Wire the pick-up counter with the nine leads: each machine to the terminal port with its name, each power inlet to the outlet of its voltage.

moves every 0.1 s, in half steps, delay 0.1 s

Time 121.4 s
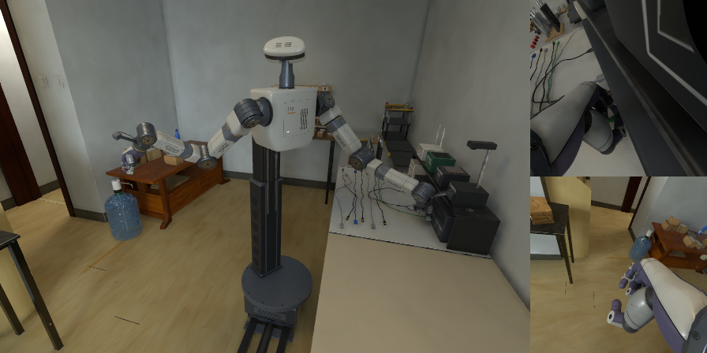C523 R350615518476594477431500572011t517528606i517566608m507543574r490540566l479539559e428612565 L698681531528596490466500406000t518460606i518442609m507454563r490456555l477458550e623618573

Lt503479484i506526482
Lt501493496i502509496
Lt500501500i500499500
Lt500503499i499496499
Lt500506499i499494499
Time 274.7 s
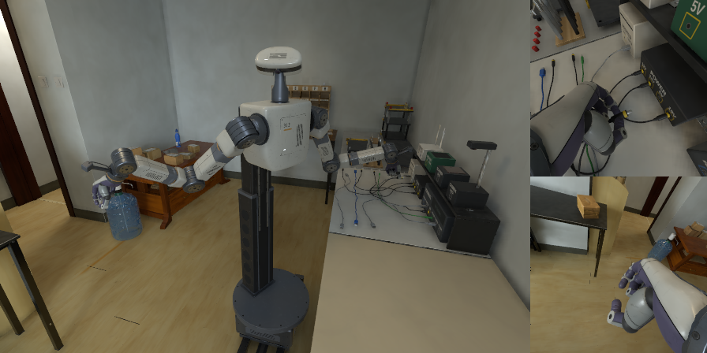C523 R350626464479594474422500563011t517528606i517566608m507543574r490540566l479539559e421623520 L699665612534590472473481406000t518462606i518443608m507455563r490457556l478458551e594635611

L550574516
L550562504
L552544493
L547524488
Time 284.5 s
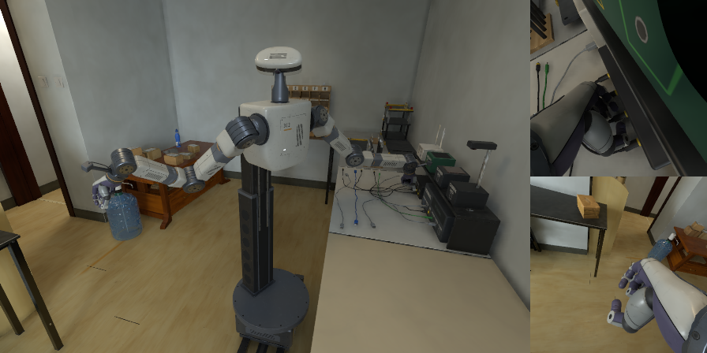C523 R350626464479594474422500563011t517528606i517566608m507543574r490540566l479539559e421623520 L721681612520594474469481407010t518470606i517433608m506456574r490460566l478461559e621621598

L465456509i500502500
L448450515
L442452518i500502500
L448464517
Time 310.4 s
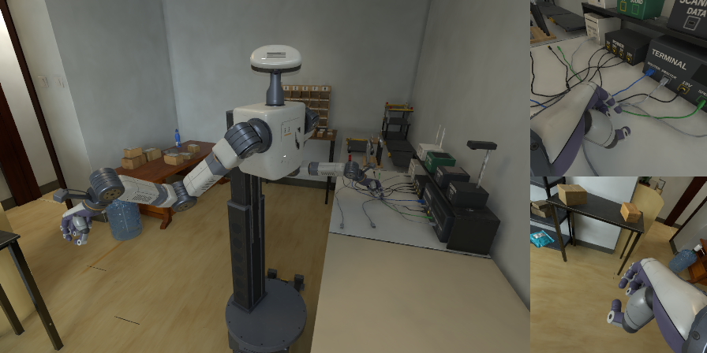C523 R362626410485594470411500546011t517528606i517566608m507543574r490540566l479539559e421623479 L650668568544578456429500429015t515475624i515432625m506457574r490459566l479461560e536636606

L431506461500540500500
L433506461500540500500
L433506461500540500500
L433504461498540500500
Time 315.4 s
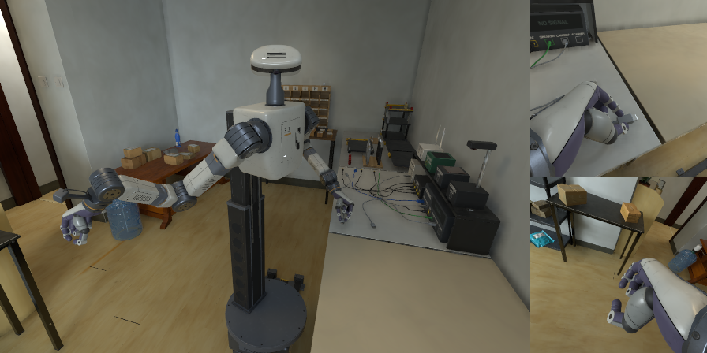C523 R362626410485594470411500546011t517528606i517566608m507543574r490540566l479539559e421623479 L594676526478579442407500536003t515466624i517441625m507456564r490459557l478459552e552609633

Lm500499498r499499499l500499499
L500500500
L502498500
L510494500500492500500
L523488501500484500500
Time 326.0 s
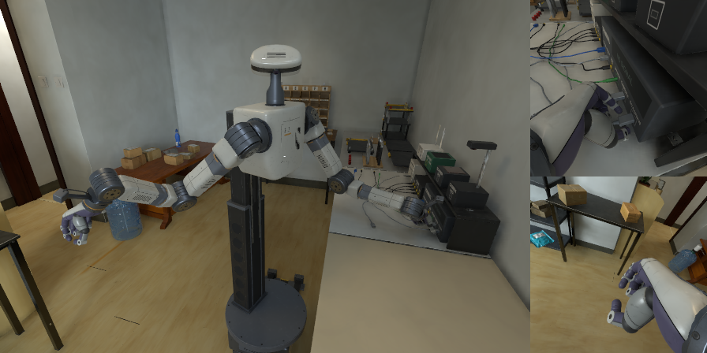C523 R362626410485594470411500546011t517528606i517566608m507543574r490540566l479539559e421623479 L687677504559579483473500404015t515475624i515432625m507457573r490460565l478460558e592636544

L491480504l501500501
L481470508e499508525
L469462510500502500500e495512538
L458460515500508500500l500501501e483516548
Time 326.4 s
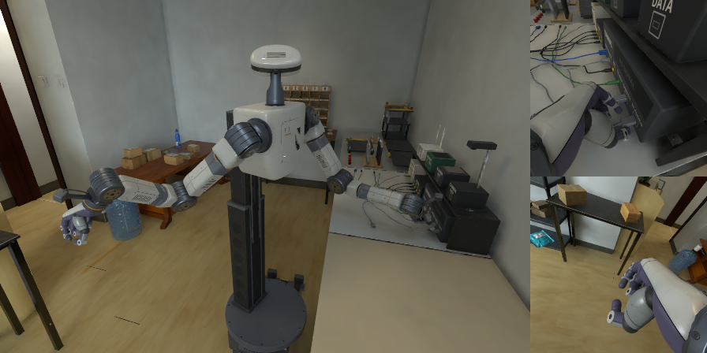C523 R362626410485594470411500546011t517528606i517566608m507543574r490540566l479539559e421623479 L685673505559579483473500404015t515475624i515432625m507457574r490460566l479460559e591637546

L449470521500516500500e470522561
L446486527500526500500
L447500531500534500500
L447506531500538500500
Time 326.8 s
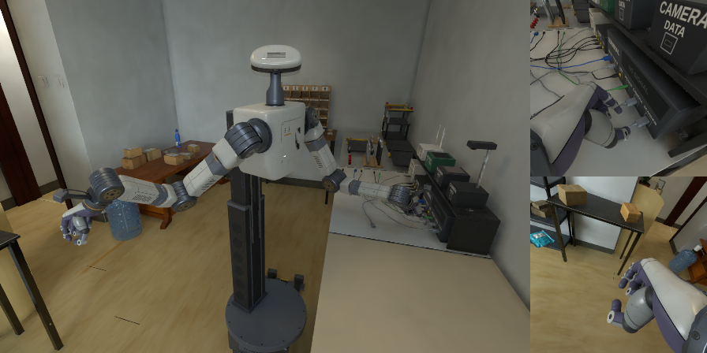C523 R362626410485594470411500546011t517528606i517566608m507543574r490540566l479539559e421623479 L674667509556579476460500408015t515475624i515432625m507457574r490460566l478461560e584642563

L447508531500540500500
L447506529500540500500e467492609
L447506529500540498500
L449506529500540500500
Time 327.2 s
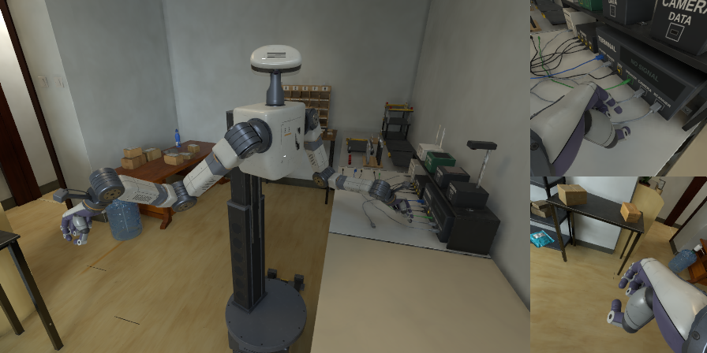C523 R362626410485594470411500546011t517528606i517566608m507543574r490540566l479539559e421623479 L664668514548579463439500421015t515475624i515432625m507457574r490460566l478461560e578643579

L449508531500540500500
L449506531500542500500
L449508531498540500500e486446601
L449506529498540500500e493436595
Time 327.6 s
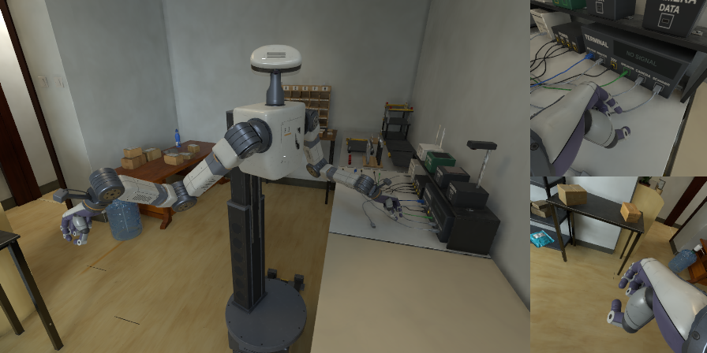C523 R362626410485594470411500546011t517528606i517566608m507543574r490540566l479539559e421623479 L653669520536579451419500441015t515475624i515432625m507457574r490460566l478461560e572636600

L449506529500540500500e496432589
L449506529500540500500e498426582
L451506528500540500500e503424573
L448506527500540500500e505420564
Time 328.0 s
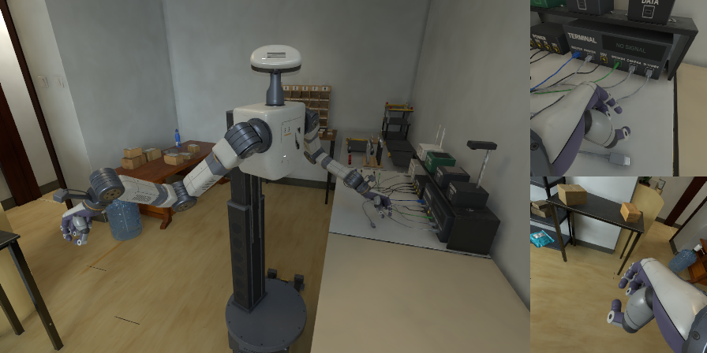C523 R362626410485594470411500546011t517528606i517566608m507543574r490540566l479539559e421623479 L642671525521579442406500466015t515475624i515432625m507457574r490460566l478461560e571623619

L449508529500540500500e507420556
L448508527498540500500e510422547
L456506523498536500500e509436535
L467504519500526500500
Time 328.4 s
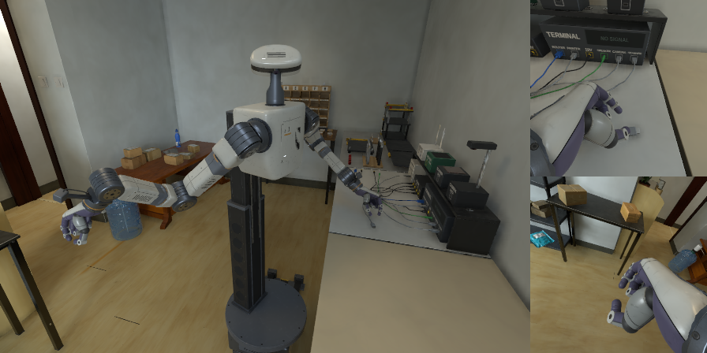C523 R362626410485594470411500546011t517528606i517566608m507543574r490540566l479539559e421623479 L630672531504579438400500494015t515475624i515432625m507457574r490460566l478461560e572607630

L480502512500516500500
hold
hold
hold
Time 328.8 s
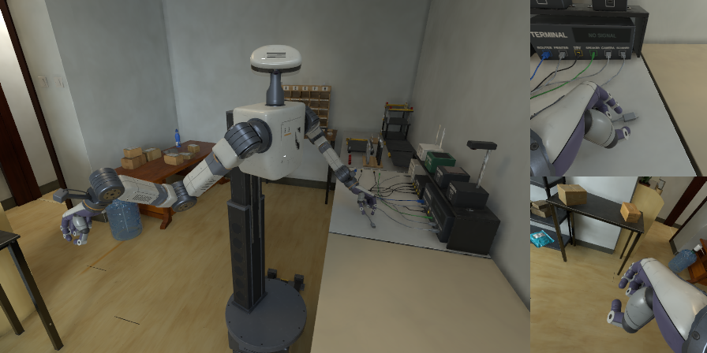C523 R362626410485594470411500546011t517528606i517566608m507543574r490540566l479539559e421623479 L625672533496579438400500508015t515475624i515432625m507457574r490460566l478461560e573600634

L508510490500502500500t500497499i500504499
L517522482t500488497i501512497m500500498r500500498l501499498
L525534472500504502500t500495499i500505499m499500500r501500500l501500500
L527538470502504502500t501488497i502511497m500500498r500500498l500500498
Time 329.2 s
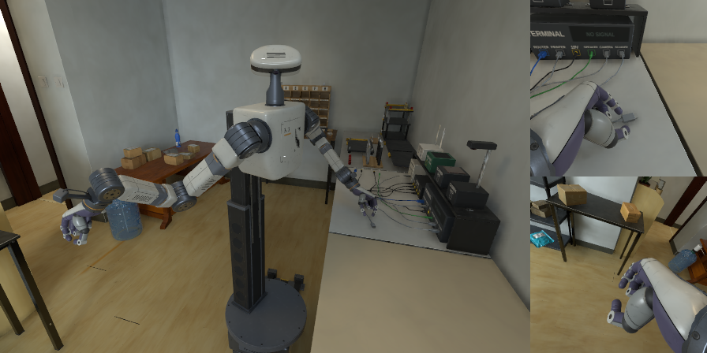C523 R362626410485594470411500546011t517528606i517566608m507543574r490540566l479539559e421623479 L627674532495579438400501509009t515471623i516437624m507457573r490460565l479461559e574602632

L520534480t500506502i499493502m500499502r500500501l500500501
L508528490500502500500
L500520498
L500512500500500500500
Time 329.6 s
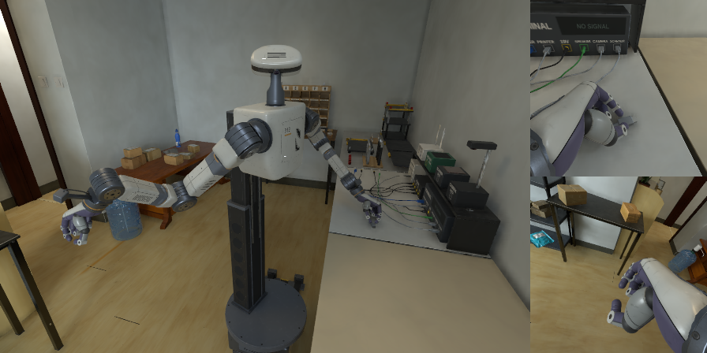C523 R362626410484594471411500546011t517528606i517566608m507543574r490540566l479539559e421623479 L631682527493579439401500511008t515469624i516437625m507456574r490460565l479461559e578608627

hold
hold
L500502500
hold
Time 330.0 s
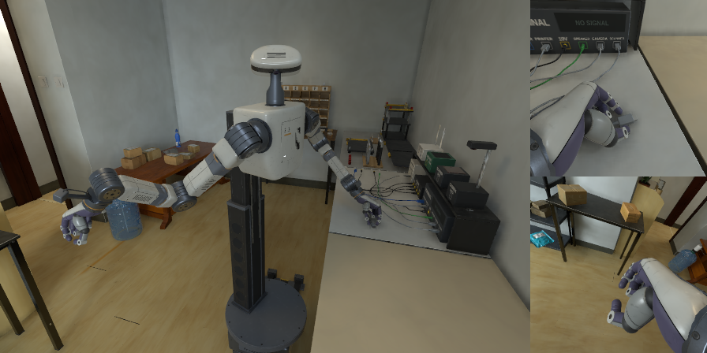C523 R362626410484594470411500546011t517528606i517566608m507543574r490540566l479539559e421623479 L631683527493579439401500511013t515473624i515434626m507456574r490460566l479461560e577610627

hold
Lt499494500i500505500
hold
Li500506500
Lt500495500i501505500
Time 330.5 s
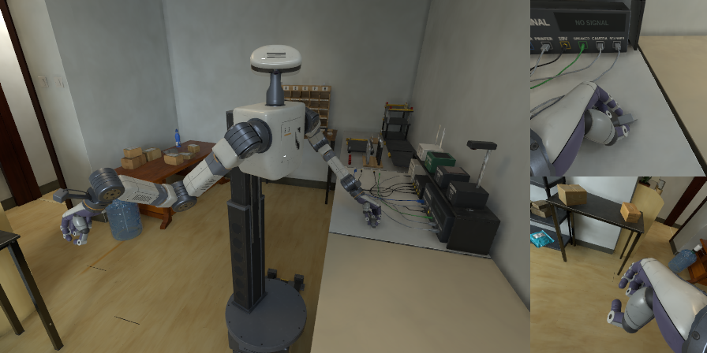C523 R362626410485594470411500546011t517528606i517566608m507543574r490540566l479539559e421623479 L630683527493579439401500511007t515469625i515437626m507456574r490460566l479461560e577610627

Lt500492497i501508497m500501499r500500499l500500499
Lt501485495i502514495m500500497r500500497l500500497
L500500500t501486495i502513495l501500497
L500496500m500500497r500500497
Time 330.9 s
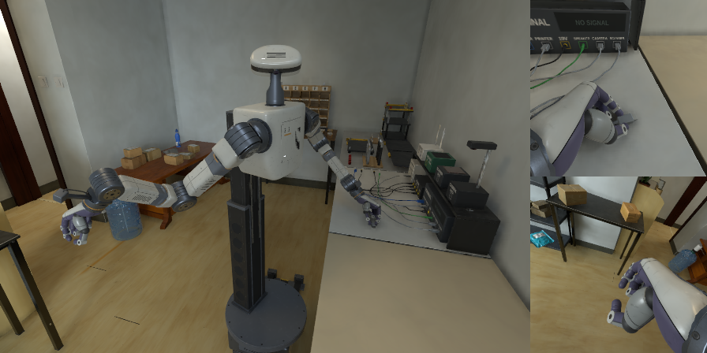C523 R362626410485594470411500546011t517528606i517566608m507543574r490540566l479539559e421623479 L630683527493579439401499511004t515467624i516440625m507456573r490460564l479461558e577610627

L500488500i502513496m500500497r500500497l501499498
L500478500m500500497l500500498
L500472500m500500497r500500497l500500498
L500470500m500500497r500500497l500500498
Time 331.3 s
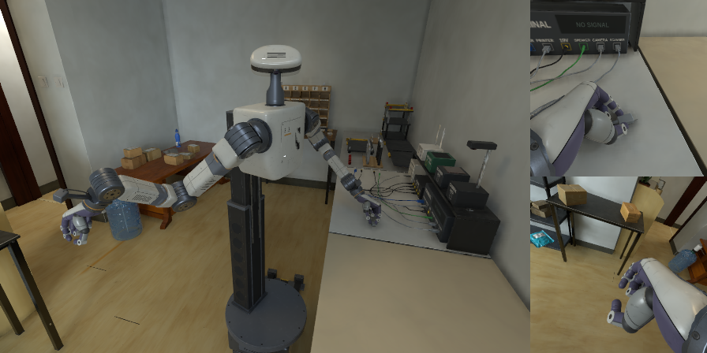C523 R362626410485594470411500546011t517528606i517566608m507543574r490540566l479539559e421623479 L630680527493579439401500511004t515466624i515440626m507456569r490460561l479460555e578607628

L500478500
L500488500m500500497r500499498l500499498
hold
Lm500500497r499499498l500499498
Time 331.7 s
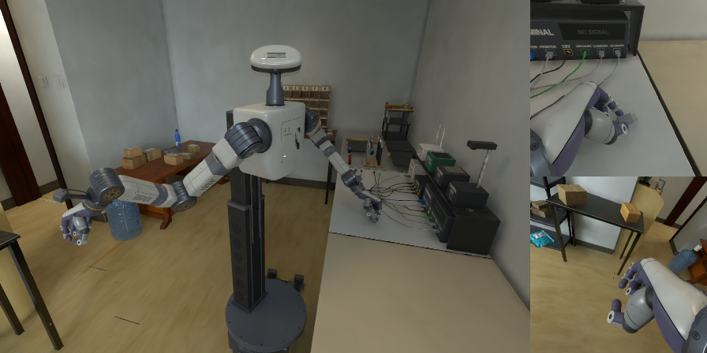C523 R362626410485594470411500546011t517528606i517566608m507543574r490540566l479539559e421623479 L630677528493579439401500511004t515466624i515440626m507456566r491459558l479460553e579605629

hold
L500502500
L500514500m500499499r500498499l500499499
L500526498
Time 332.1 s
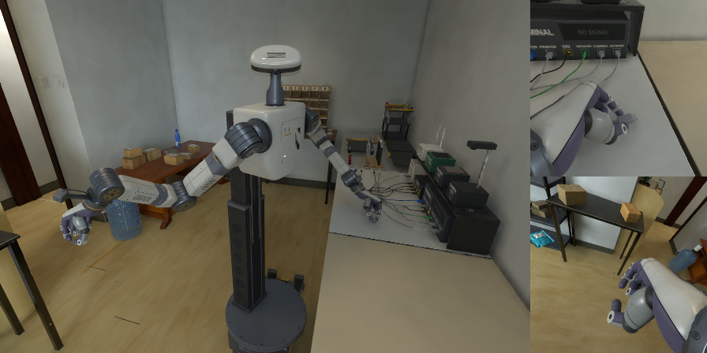C523 R362626410485594470411500546011t517528606i517566608m507543574r490540566l479539559e421623479 L630677528493579439401500511004t515466624i515440626m507456563r490459556l478459551e579605629

L500528500e496518491
L500524500
L500516500
L500510500t501490497i502510496
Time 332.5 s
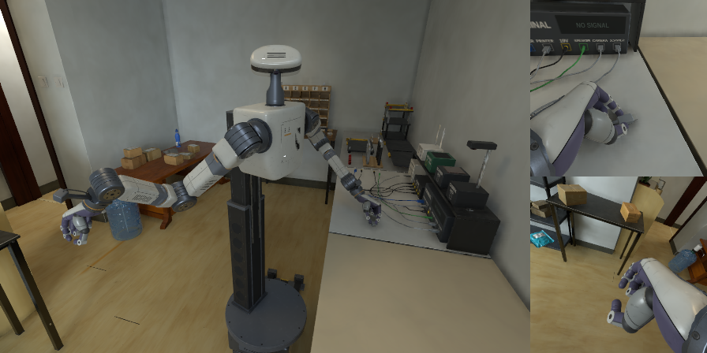C523 R362626410485594470411500546011t517528606i517566608m507543574r490540566l479539559e421623479 L631682527493579439401500511004t515466624i515440626m507455563r490457556l478458550e578608627

Lt500497499i500504499
L500502500t500501500i500499500
Lt500503500i499497500
Lt500505500i499495500
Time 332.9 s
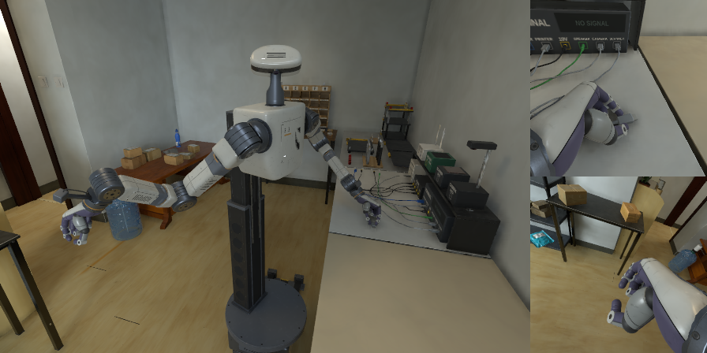C523 R362626410485594470411500546011t517528606i517566608m507543574r490540566l479539559e421623479 L630683527493579439401500511007t515468624i515438626m507455563r490457556l478458550e578609627

Li500496500
Lt500502500i500497500m500500502r500501502l500501501
Lt500501500m500502506r500503503l501502505
Lt500495500i500506500m499502511r500502510l501503509
